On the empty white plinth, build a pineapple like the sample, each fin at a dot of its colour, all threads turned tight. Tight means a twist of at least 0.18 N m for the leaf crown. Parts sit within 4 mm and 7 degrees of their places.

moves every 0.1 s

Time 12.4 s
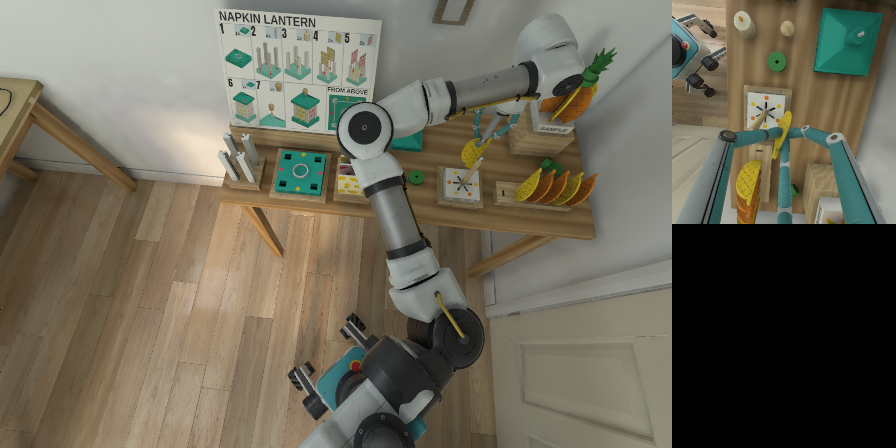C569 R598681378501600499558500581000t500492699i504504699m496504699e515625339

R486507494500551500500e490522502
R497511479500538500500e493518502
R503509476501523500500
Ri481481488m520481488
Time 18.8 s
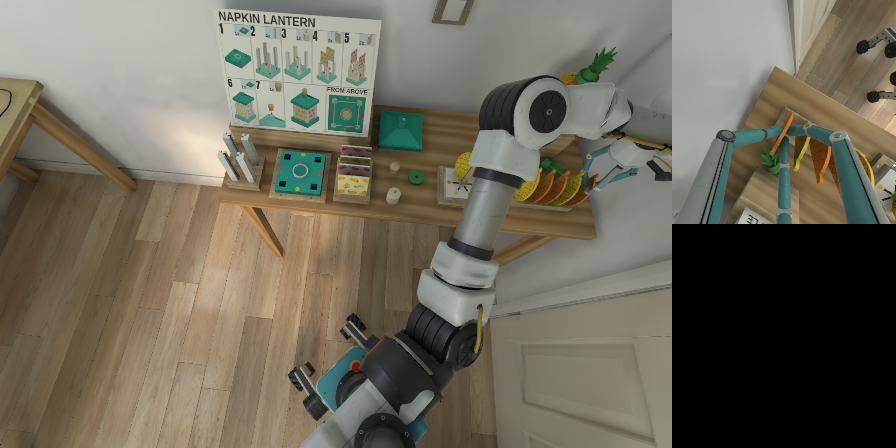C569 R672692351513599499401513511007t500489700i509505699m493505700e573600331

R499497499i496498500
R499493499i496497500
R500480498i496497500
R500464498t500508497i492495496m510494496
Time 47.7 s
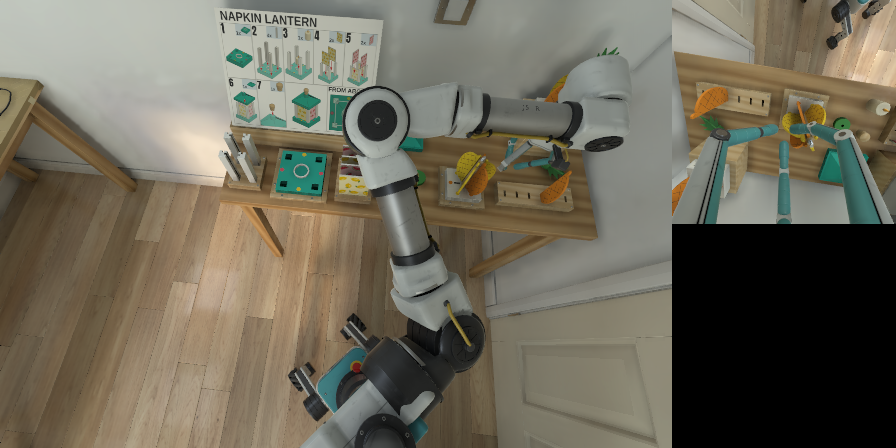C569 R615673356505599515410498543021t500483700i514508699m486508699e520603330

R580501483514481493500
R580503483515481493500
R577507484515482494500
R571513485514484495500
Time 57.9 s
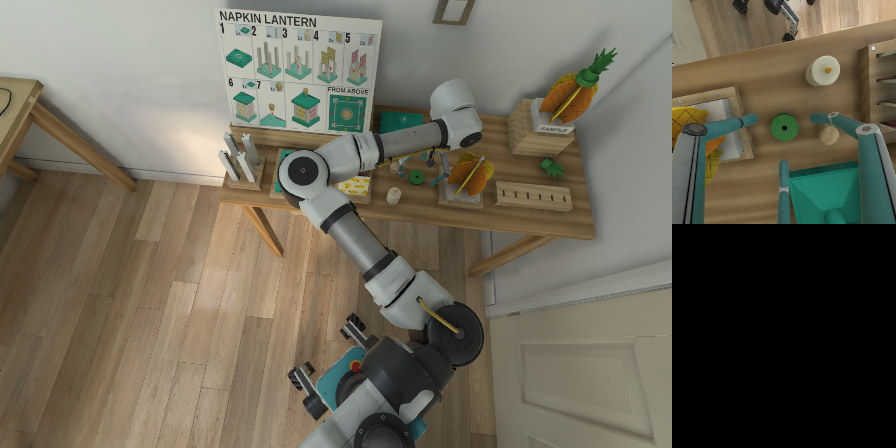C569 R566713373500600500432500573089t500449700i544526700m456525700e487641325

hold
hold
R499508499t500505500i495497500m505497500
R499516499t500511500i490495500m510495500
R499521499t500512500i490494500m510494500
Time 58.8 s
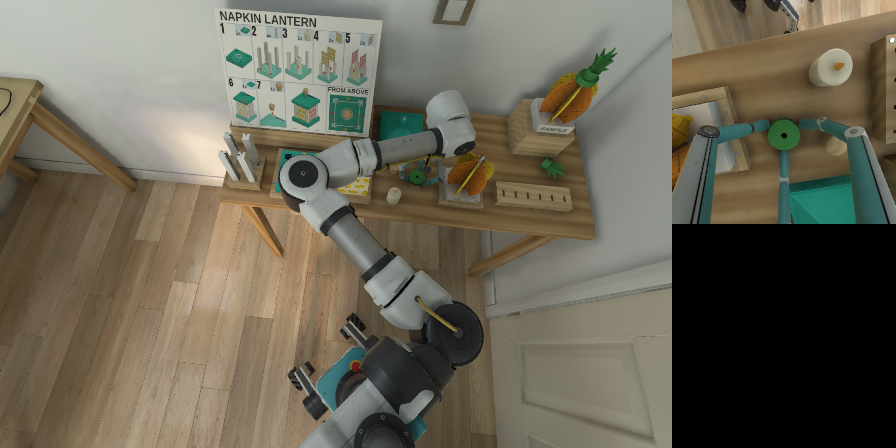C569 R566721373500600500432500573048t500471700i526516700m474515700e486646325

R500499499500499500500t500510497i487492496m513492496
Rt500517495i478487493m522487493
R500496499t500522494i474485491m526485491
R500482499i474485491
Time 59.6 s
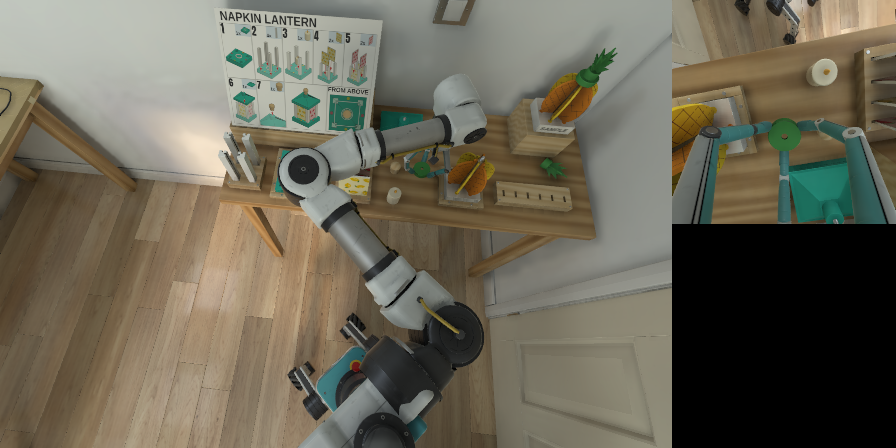C569 R568706373500600500431500572042t500473699i524514699m476514699e488637325

R526421491
R533423490
R540428488500501500500
R552443485
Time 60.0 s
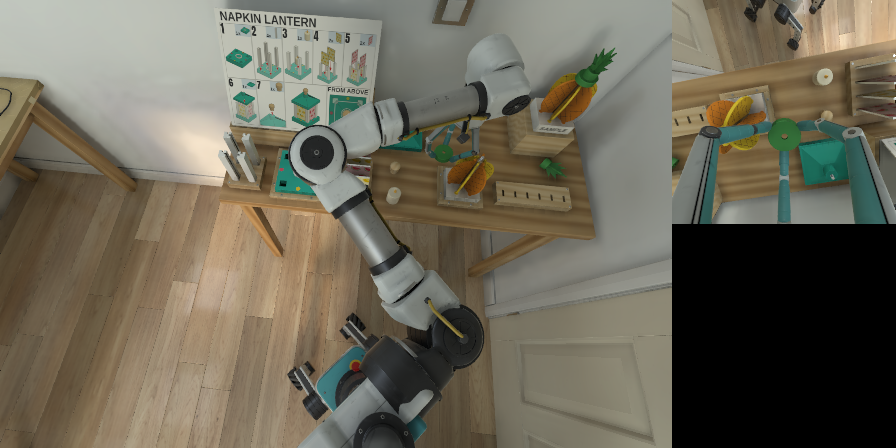C569 R575684372500600500431500572042t500473699i524515699m476514699e496622327

R561461482e550469518
R558485483e545481518
R546503487
R528508491
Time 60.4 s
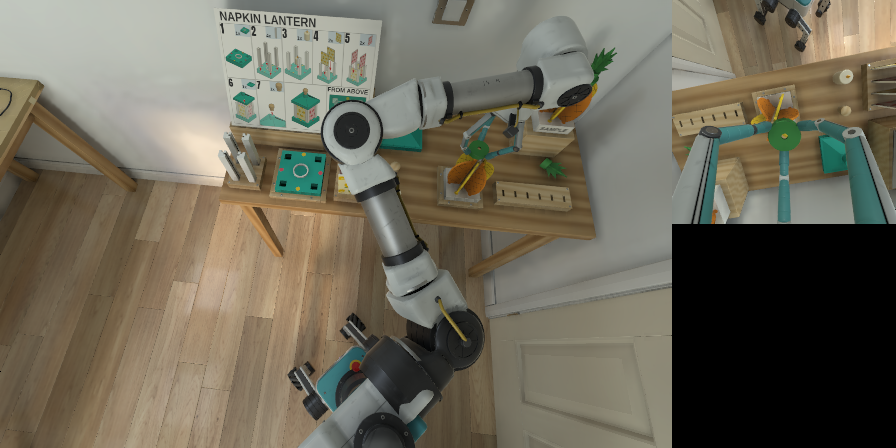C569 R595673366500600500431500573042t500473699i524515699m476514699e510614332

hold
hold
hold
R500499498
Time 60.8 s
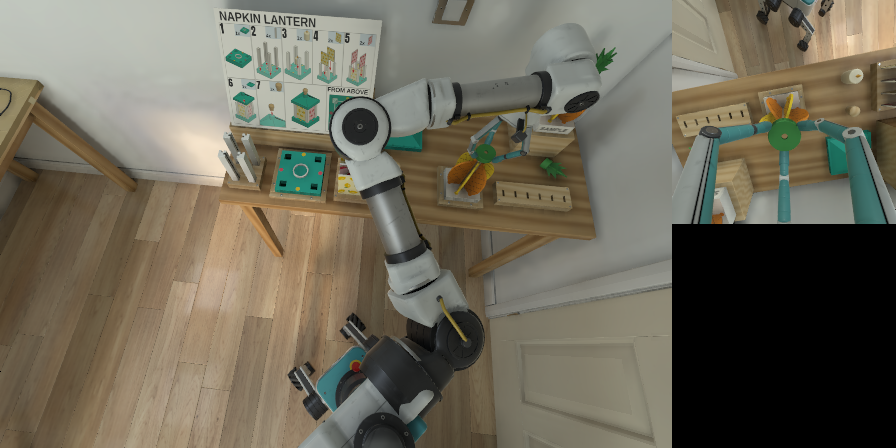C569 R598675365500600500431500573042t500473699i524515699m476514699e512614333

hold
R500501498
R500504498501500500500
R500507498
R500508498
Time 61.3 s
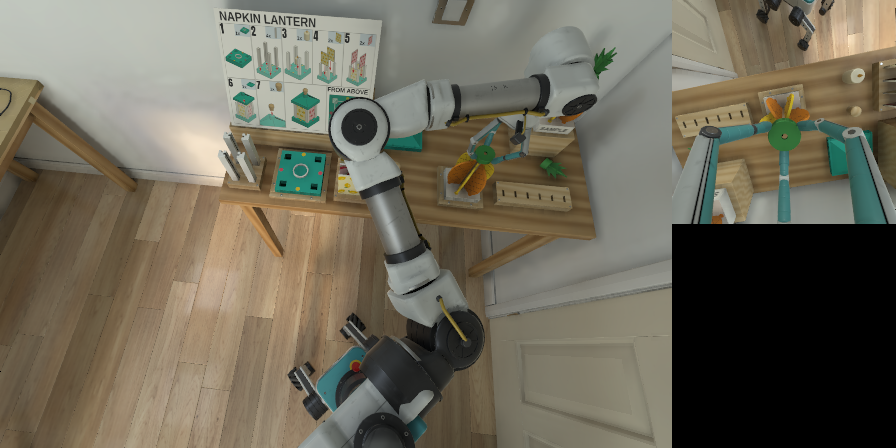C569 R598676365500600500431500573042t500473699i524515699m476514699e512615333

R500509498
R500509498
R500507498
R500504498
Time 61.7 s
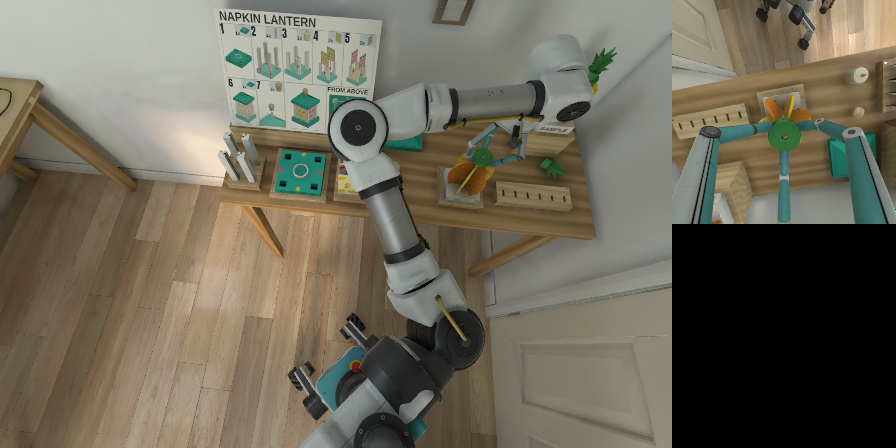C569 R598680365500600501431499573042t500473699i524514699m476514699e511616334

hold
hold
hold
R500501499
R500503499
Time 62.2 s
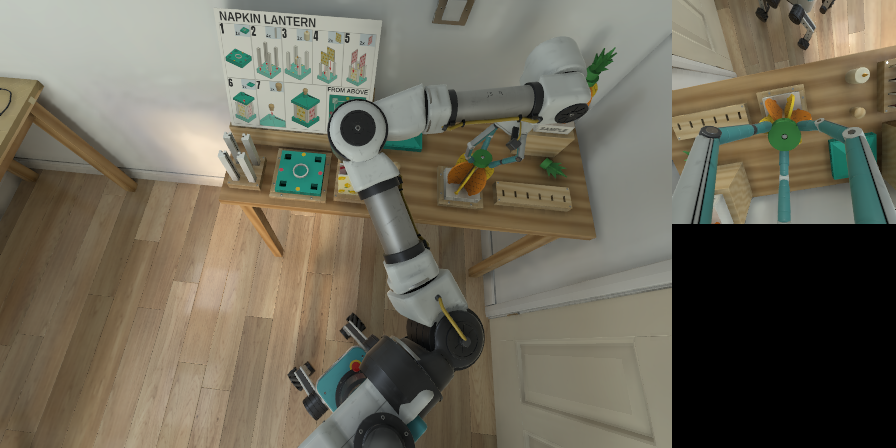C569 R599680365500600501431500573042t500473699i524515699m476514699e511617334

R500505499
R500505498
hold
hold
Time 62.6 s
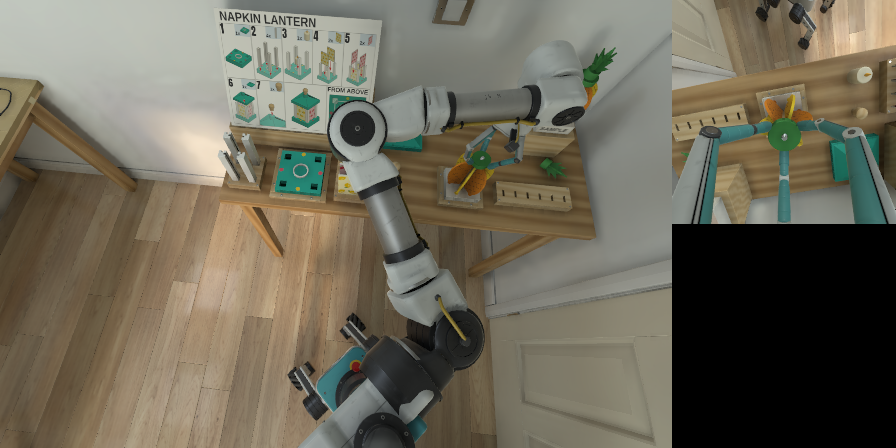C569 R599682365500600501431500573042t500473699i524515699m476514699e511618334

hold
Rt500514497i481488494m520489494
R500499499t500505499i493496498m507496498
Rt500499500i501500500m499500500
R500499499501499500500t500499500i501501500m499501500
Rt500498500i501501500m499501500
Rt500498500i502501500m498501500
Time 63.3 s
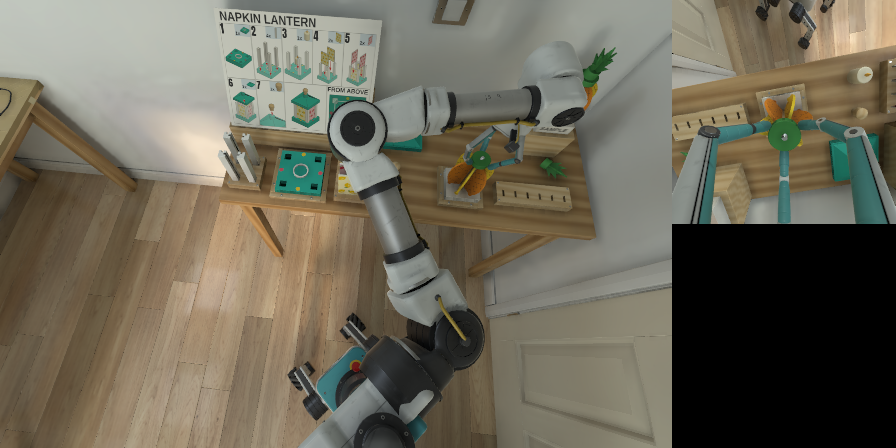C569 R599682365500600501431499572047t500471699i526516699m474515699e511617334

R500497499500500500500t500494500i505503500m495503500
R500493499500501500500t500492500i507504500m493503500
R503479499500503501500i505503500
R509467500500507503500i503501500
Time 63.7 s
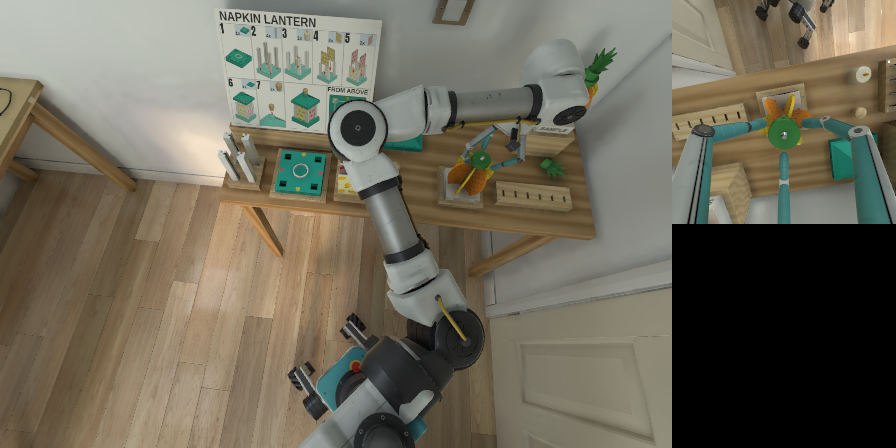C569 R599681365500600501432499573062t500463699i532519699m468518699e512617334

R529467503500522508500e548476508
R549476507500537513500e578467510
R566488509501549517500e597463506
R572497510503554519500e601475504
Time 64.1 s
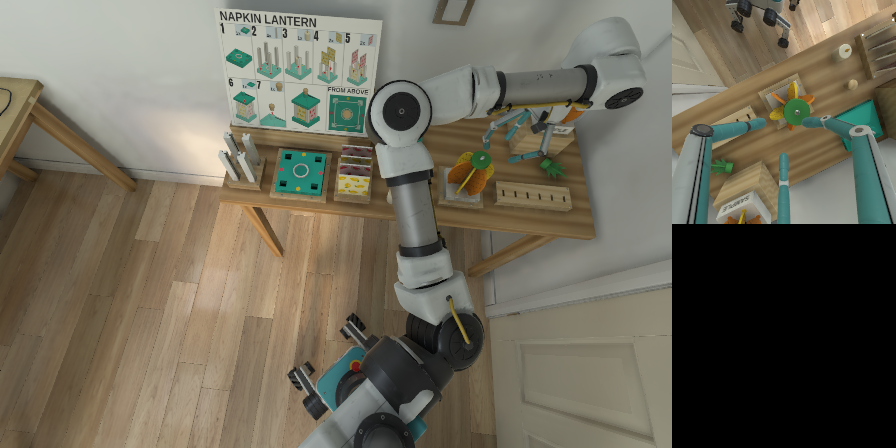C569 R611672368489599503460493591063t500462699i533519699m467519699e532607337

R572502509507556519500e594484499
R571504508510557517500e584488493
R571507507513556515500e572495492
R571512507514554513500e561504494
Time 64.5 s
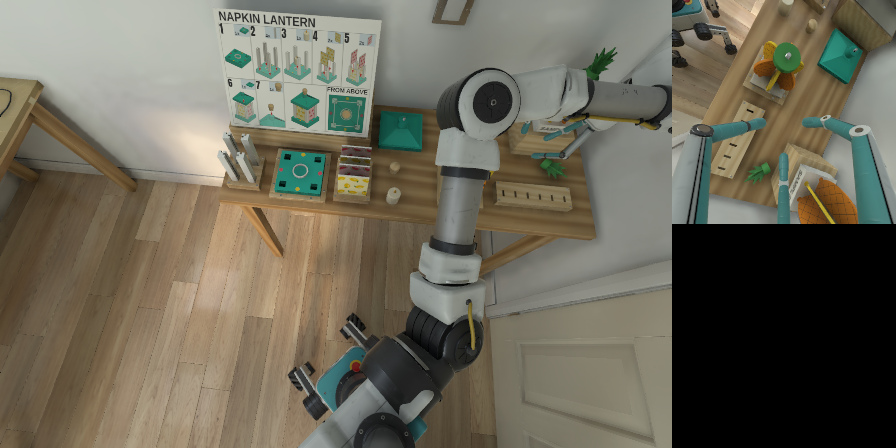C569 R633673373476594523524483595063t500462699i533519699m467519699e559601335

R568522508513547509500e552513498
R563532508511537506500e545525504
R555542508508525503500e542532506
R549549507506515501500
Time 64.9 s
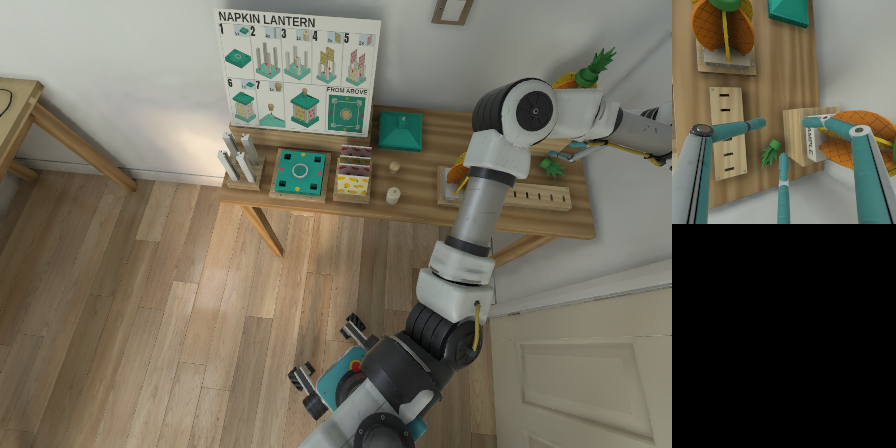C569 R654682377483588544565477572063t500462699i533519699m467519699e574607335

R545554507
R541555506
R536550505
R529541504
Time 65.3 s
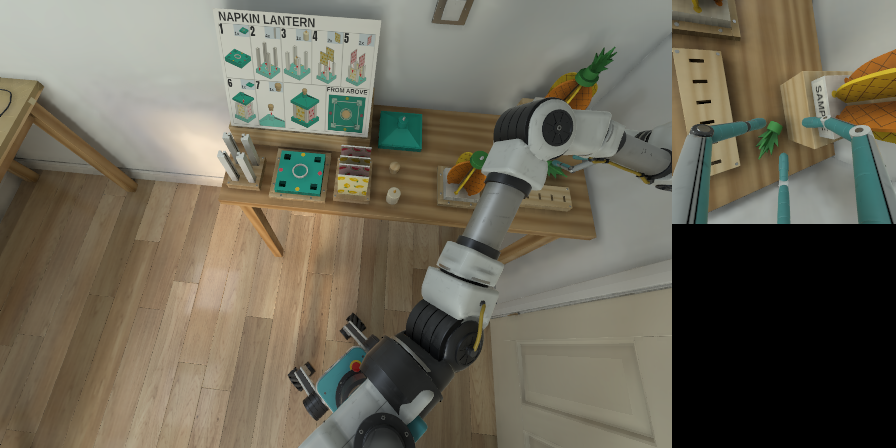C569 R668700380485587547569475568063t500462699i533519699m467519699e588617335

R518526502
hold
R503503499
hold
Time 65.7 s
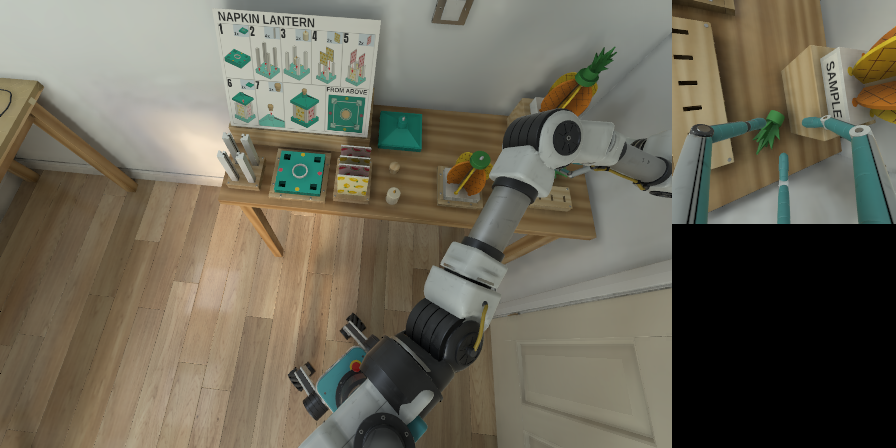C569 R673707381486587547569475567063t500462699i533519699m467519699e593621334

hold
hold
Rt500488501i494496502m506497502
hold
Ri493496501m507496501
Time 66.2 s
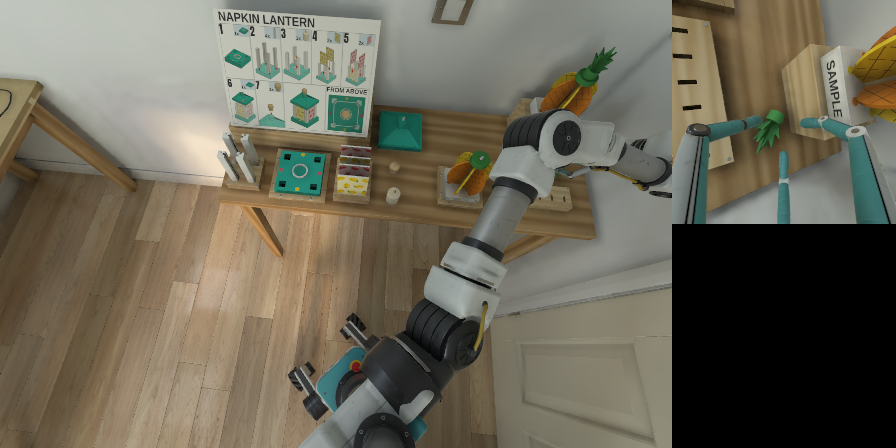C569 R673707381486587548569474567063t500453700i529516701m471517701e593621334

Rt500498500i491495500m509495500
Ri490495499m509495499
Ri491495499m509495499
Ri492496499m508495499
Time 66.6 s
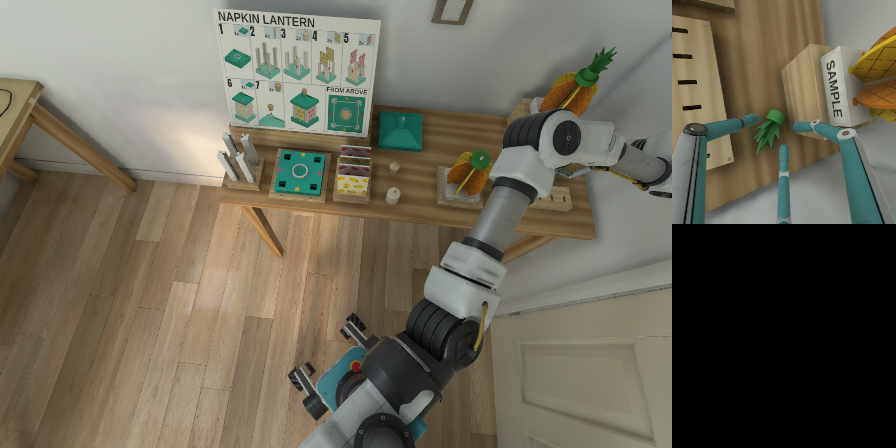C569 R673707381486587548569474567051t500451700i520511700m480512700e593621334

Ri495497499
hold
hold
R497509504
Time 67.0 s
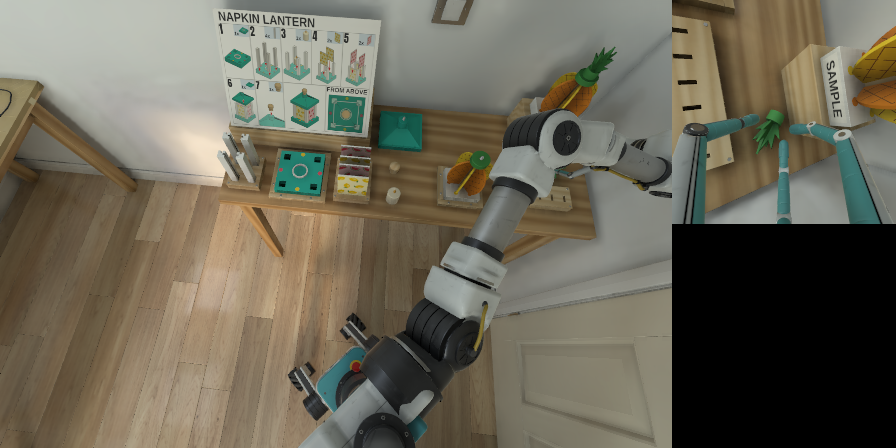C569 R673707381486587548569474567041t500451700i514508699m486507699e593621334

R495520509
R494528514
R495529514
R497520510
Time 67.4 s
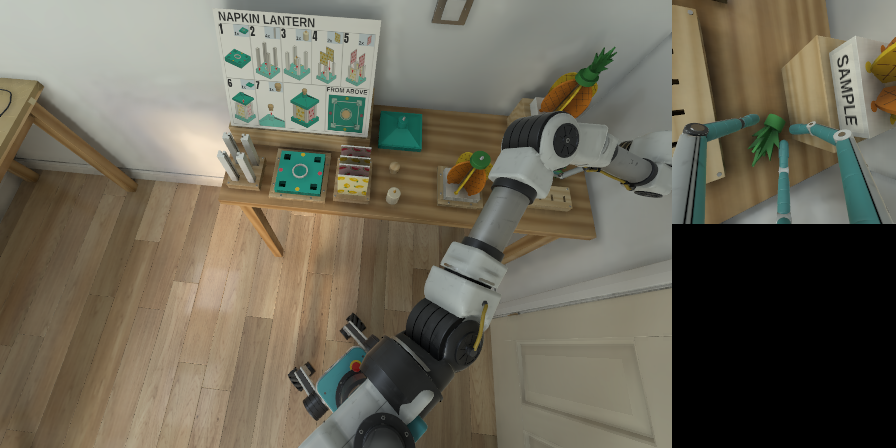C569 R672715385486587547569474567041t500451700i514508699m486507699e594623334

R498510505
hold
Ri502503502
Ri503505502
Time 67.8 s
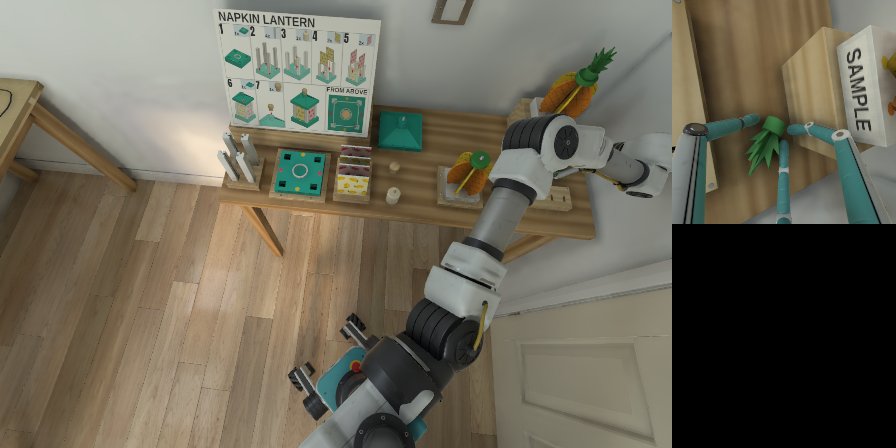C569 R671717387486587548569474567039t500451700i512506700m486507699e594624334

Ri505507503
Rt500511500i496500501m506497501
Ri494500501
R499499500499500500500t500511500i494500501m507497500
Rt500510500i493498500m504498499
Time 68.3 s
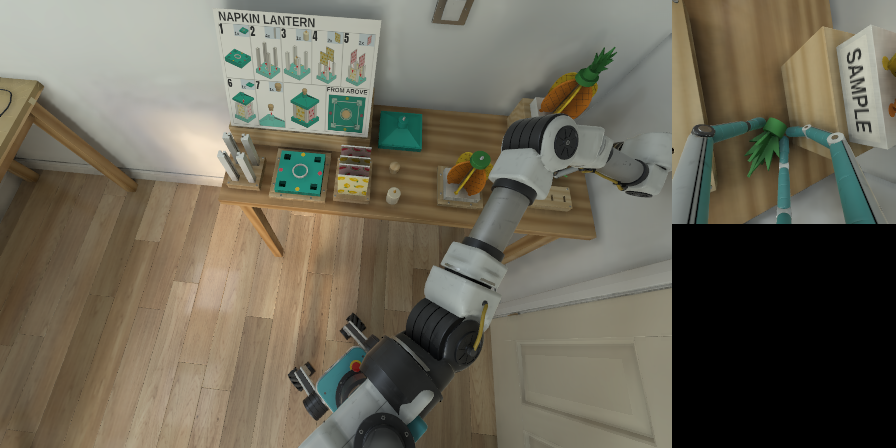C569 R671718387486587547569474567024t500462700i507506701m493505700e594624334

Rt500509500i494496499
Rt500510499i498497498m502497498
Rt500511498i501496498m504495498
Rt500513497i505495498m505492497
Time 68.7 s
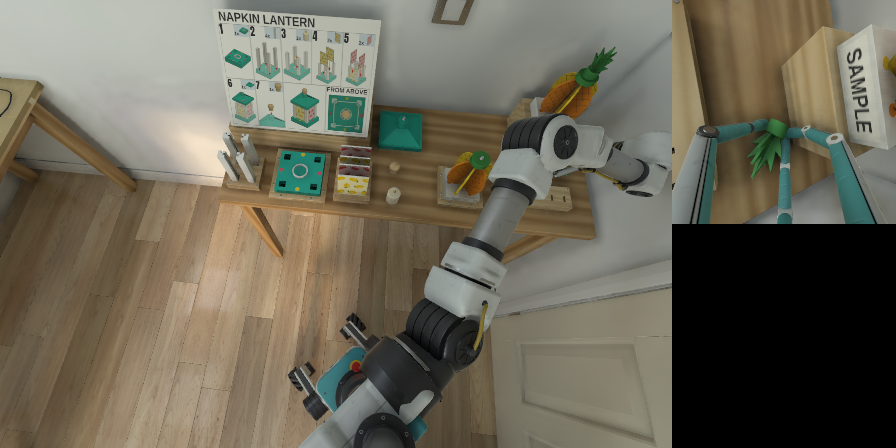C569 R671718387486587547569475567021t500467700i506506700m494506700e594624334

Rt500513497i505493498m506490497
Ri503491498m505487497
Ri499490498
hold
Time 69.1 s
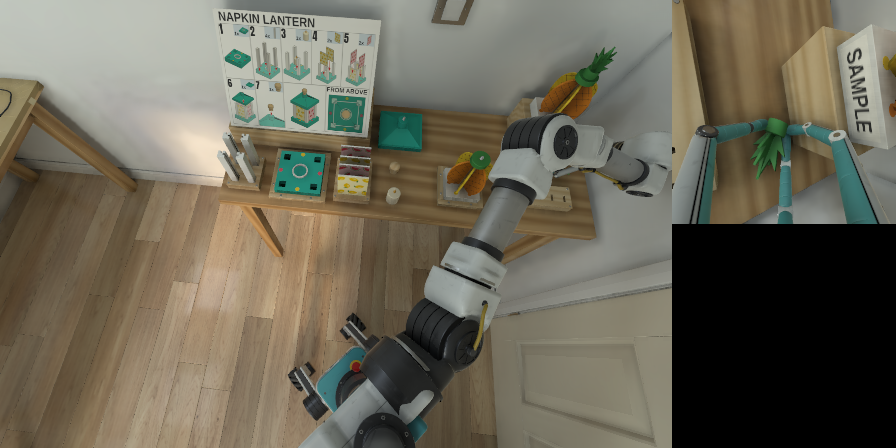C569 R671718387486587547569475567020t500467700i510503700m497505699e594624334

hold
R500484498
R500468499
R500447499
